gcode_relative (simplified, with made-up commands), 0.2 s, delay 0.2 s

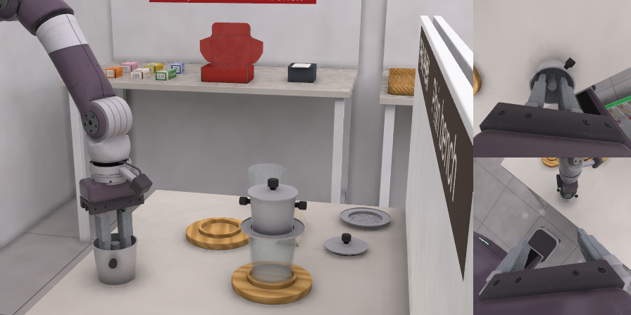R 311 -120 329, 27 34 -90, 73 -69 -5, 94. L 508 -23 59, 1 0 -100, -72 -69 -1, 27. Base. Camera 902 -1002 521, -18 94 -28, 98 18 0

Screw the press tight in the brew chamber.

T2 G91 G1 X0.0 Y0.0 Z0.0 A0.0 B0.0 C0.0 S0.0
